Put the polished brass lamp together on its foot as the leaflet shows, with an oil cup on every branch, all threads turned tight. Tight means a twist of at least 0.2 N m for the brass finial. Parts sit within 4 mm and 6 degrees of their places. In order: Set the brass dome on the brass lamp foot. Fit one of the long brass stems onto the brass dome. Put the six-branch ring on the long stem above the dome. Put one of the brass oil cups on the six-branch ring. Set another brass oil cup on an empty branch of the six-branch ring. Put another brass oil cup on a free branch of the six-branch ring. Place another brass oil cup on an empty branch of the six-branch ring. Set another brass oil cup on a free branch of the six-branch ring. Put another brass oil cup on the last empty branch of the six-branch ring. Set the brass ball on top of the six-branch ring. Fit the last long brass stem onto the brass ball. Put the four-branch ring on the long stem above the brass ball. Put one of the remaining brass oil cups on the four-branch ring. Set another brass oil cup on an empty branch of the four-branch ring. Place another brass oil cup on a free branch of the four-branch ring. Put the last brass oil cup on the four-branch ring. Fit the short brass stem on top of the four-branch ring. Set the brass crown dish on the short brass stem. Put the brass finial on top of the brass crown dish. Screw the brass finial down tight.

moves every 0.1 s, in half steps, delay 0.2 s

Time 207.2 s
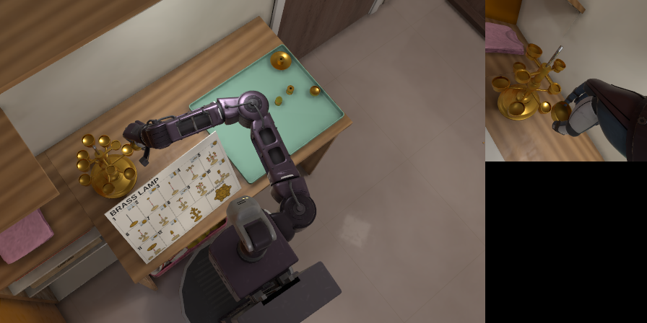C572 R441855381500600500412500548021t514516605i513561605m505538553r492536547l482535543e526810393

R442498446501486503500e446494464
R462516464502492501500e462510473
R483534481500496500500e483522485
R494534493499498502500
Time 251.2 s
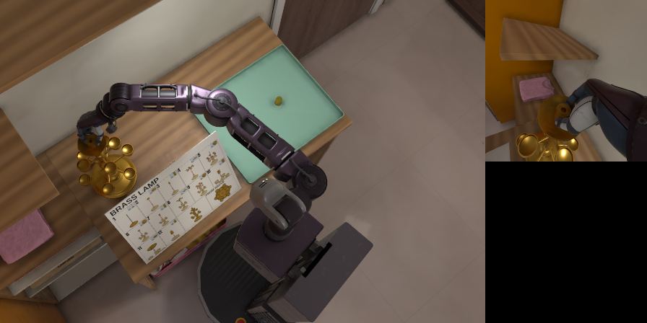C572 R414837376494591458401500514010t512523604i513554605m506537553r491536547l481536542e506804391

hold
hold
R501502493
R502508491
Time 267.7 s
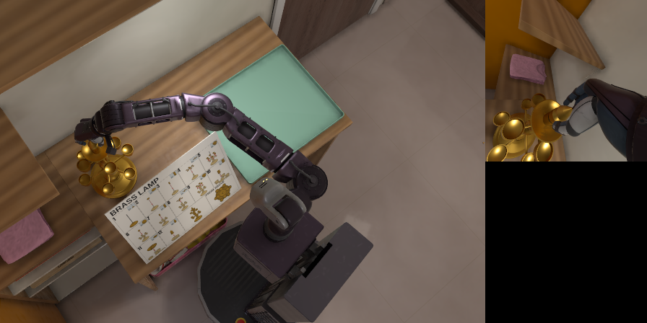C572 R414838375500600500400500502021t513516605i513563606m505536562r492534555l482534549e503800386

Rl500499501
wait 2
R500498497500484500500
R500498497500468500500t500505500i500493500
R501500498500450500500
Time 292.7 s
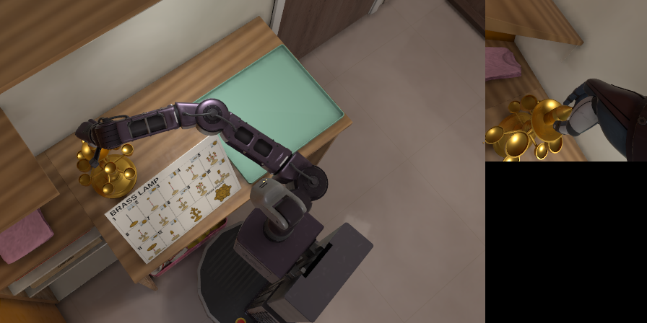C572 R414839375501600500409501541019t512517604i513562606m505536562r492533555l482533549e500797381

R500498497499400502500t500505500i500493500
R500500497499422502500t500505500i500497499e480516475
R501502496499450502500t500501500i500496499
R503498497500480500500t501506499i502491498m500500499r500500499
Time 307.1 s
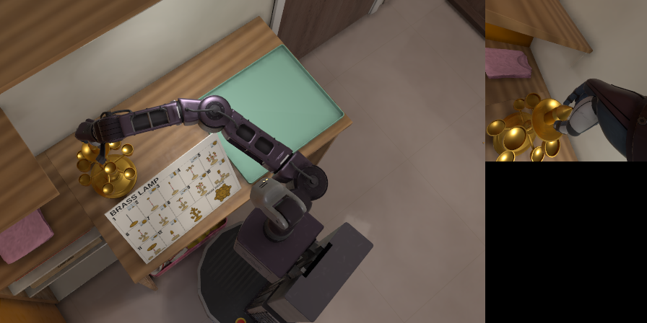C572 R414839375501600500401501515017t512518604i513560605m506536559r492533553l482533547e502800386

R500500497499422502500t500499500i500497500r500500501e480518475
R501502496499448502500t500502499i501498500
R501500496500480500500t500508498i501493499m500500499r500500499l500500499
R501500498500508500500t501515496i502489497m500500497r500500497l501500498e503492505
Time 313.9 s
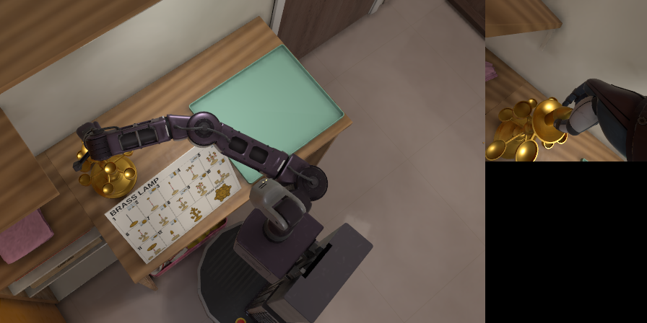C572 R414839375500600500429500570017t513518604i514559605m505536556r492534551l482534546e497796375

R503498497499396502500i499501500m500500504l500499502
R501498496499394502500t500505500i499496500m500500506r500500504l500499504
R500498497499394502500i499496500
R500500497499410502500i500495500
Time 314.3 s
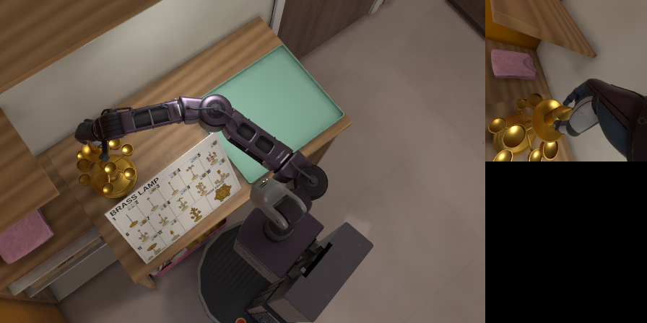C572 R414839375501600500401501515018t513518604i513561605m505536559r492534553l482533547e502799385

R501500496499434502500t500499500i500495500
R500500497500466500500t499500500i500499500e484496473
R500500497500494500500t500507499i501495499m500500499
R501498498501522498500t500513497i501490497m500500497r500500498l501500498
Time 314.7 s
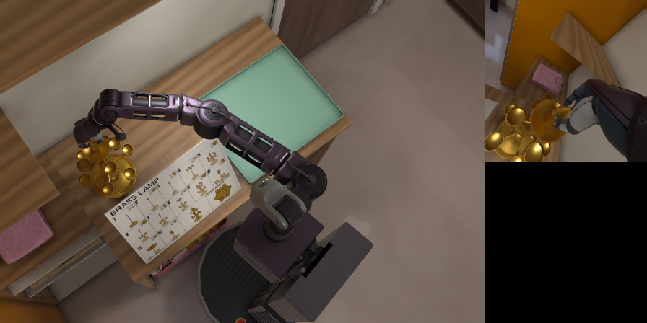C572 R414839375500600499409500459014t513520605i513556606m505536562r492534555l482532550e500805383

R501498498500550500500t501516496i502486496
R501498498502574501500m500500497r500500497
R501498498502590501500t502516496i502486496m500500497l501500498
R501498498500596500500r500500498
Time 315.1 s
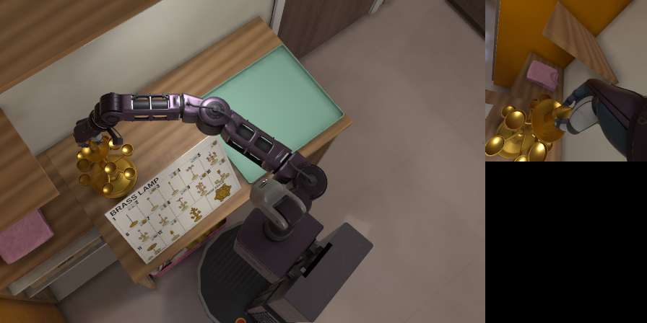C572 R414839375501600500402500481011t512522604i513555605m505536560r492534554l483533548e501803385

R500498497500598500500m500500497r500500498l500500498e480480465
R500498497500598500500r500500498l500500498
R500498497500596500500
R500498497500578500500t502508498i501493498
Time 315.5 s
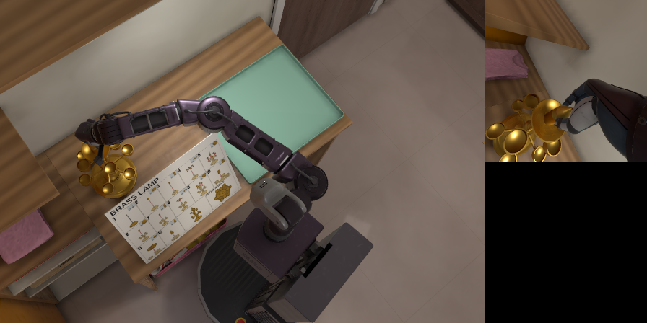C572 R414839375500600500412500547011t512522604i513555605m505536556r492534551l483533546e501797383

R501498496502552501500t501500500i500501500m500500501r500500501l500500501
R503498497500528500500t501498500i500503500
R503498497500512500500t501496500i500504500
Rt501495500i500505500m500500502r500500501l500500501
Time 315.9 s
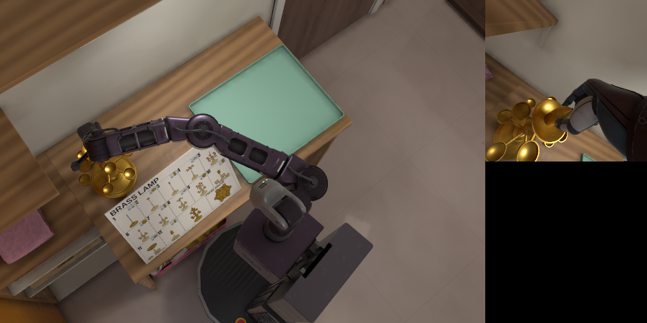C572 R414839375500600500445500583014t512520605i513557605m505536556r492534551l482533546e494797370

Rt501497500m500500504r500500502l500500502
Ri499502500m500500504r499500503l500500503
R501500498500496500500m500500503
R501500498500478500500m500500502r500500502
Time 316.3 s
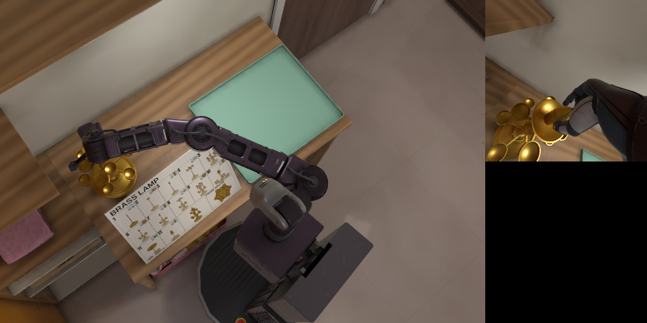C572 R414839375500600500446500584020t513517605i513561605m505536559r492533552l482532547e494797369

R501500498500454500500m500500502l500500501e522490545
R501500498498428499500r500500501
R501500498498408499500m500501502
R501500498500398500500
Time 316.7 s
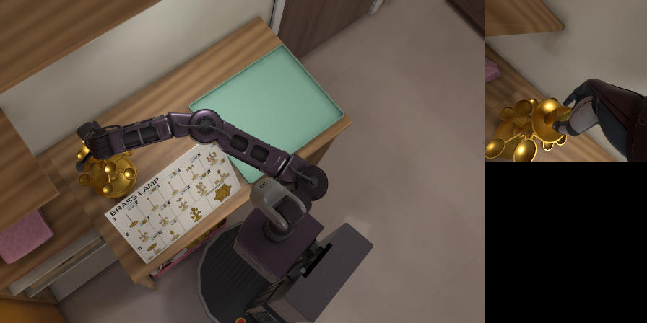C572 R414839375500600500423500564020t513516605i513561605m505536562r492533555l482532550e498796377

R501500498499396502500
R501500498499396502500
R500500500499400502500
R501500498499422502500e481516476
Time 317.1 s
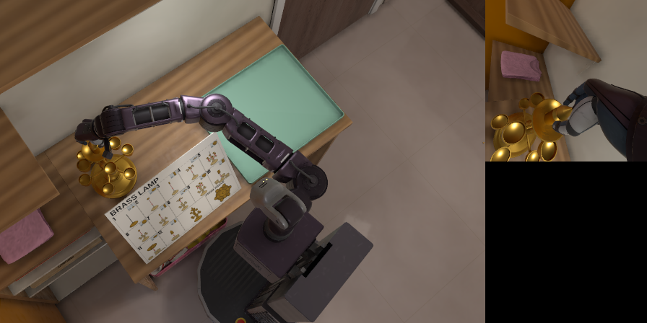C572 R414839375501600500400501496020t513516605i513561605m505537563r492533555l482532550e503803387

R501502496499448502500
R501500496502474501500
R503500497
R501498498500498500500
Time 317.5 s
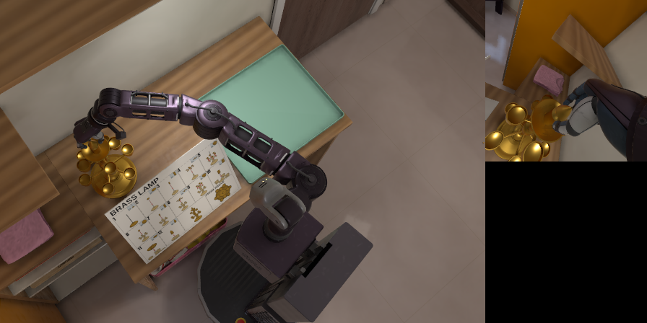C572 R414840375500600499410500457020t513516605i513561605m505537563r492533555l482532550e500805383

Rm500500499
hold
R501500498
Rt500506500i500495500
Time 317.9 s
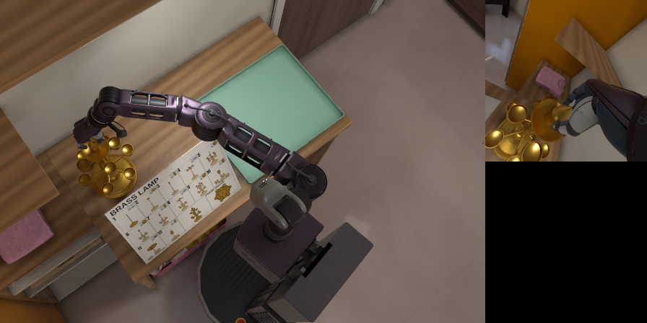C572 R414840375500600499411500455020t513516605i513561605m505537562r492533555l482532550e499805381

R501500498
R500502497i500494500
Rt500505500i500494500
R500502497t499500500
Rt500508498i501492498
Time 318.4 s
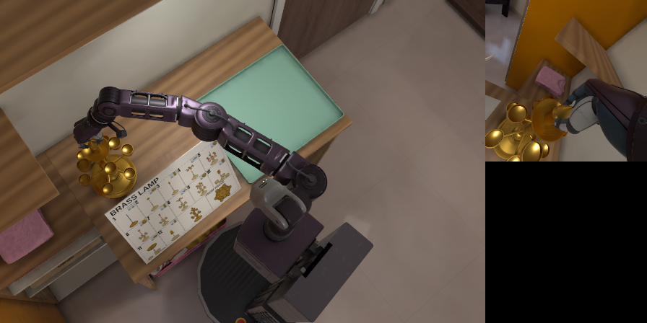C572 R414840375500600499411500455013t513521605i513557606m505537562r492533555l482532550e499805381

R500502497t502522492i504480492m500500498r500501498l500501498
Rt504534484i506469483m500500497r500500497l501500498
R503498497501508498500t505536482i506468481l501500498
R501496496501524498500i505468482m500500497r500500498l501501498e516486519
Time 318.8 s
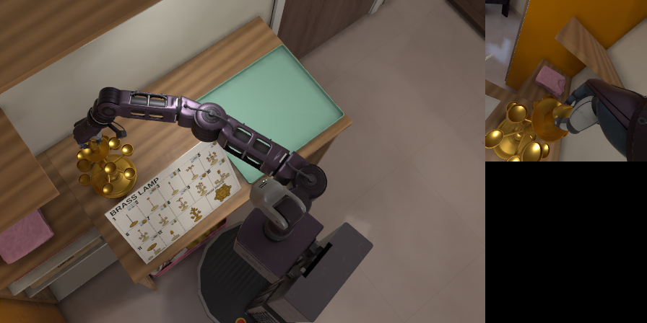C572 R414841376500600499410500455008t513524604i514552605m505537561r492534554l482533549e499805381

R501496496502534501500r500500498l501500498
R503496497502538501500i506469482m500500497r500500498l500500498
R500496497500538500500r500500498l500500498
R500496497500538500500
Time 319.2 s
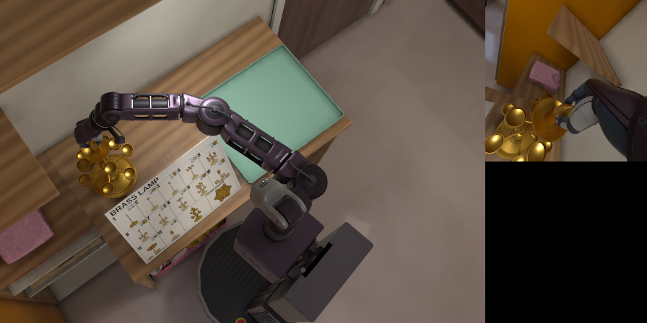C572 R414841375500600500403500475007t512525604i514552605m505537557r492534551l483533546e502803386

R500496497500540500500m500500498r500500498l500501498
R500496497501540498500
R500496497501530498500
R500496497500516500500m500500498r500501499l500501499
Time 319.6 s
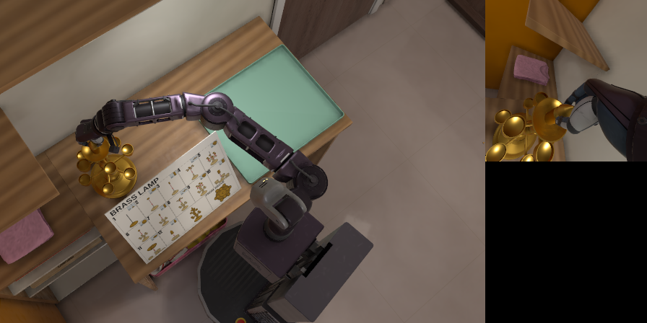C572 R414841375500600500400500500007t512525604i513552605m506537555r492534549l482534544e503801387

hold
hold
hold
R500496497501516498500t507534482m500501499r500501499
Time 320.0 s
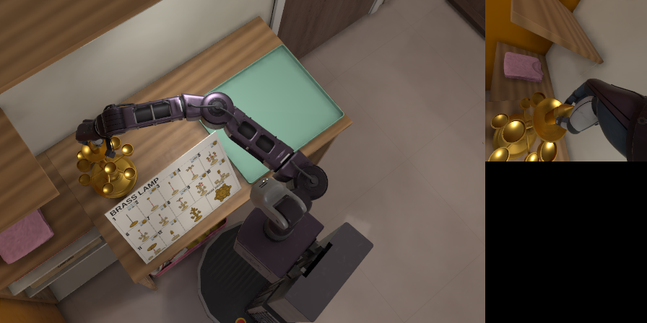C572 R414841375499600500401499510007t512525604i513552605m506537553r492534548l482535543e503799387

R500496497501534498500e493478484
R500496497501542498500
R500496497501544498500e487496478
R498496496500544500500e483514480
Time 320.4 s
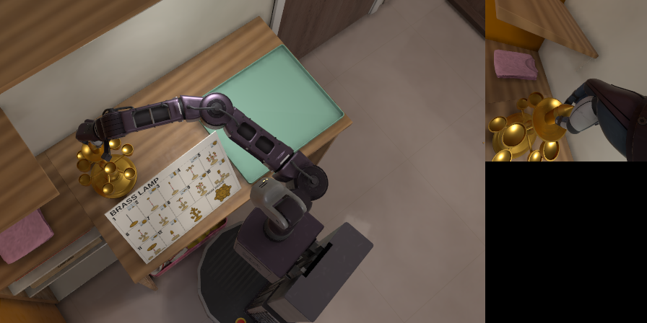C572 R414841375500600500403500525008t513525604i513552605m506538552r492535547l482535543e503797386

R500496497500544500500
R500496497500544500500
R500496497501544498500
R498496496500544497500
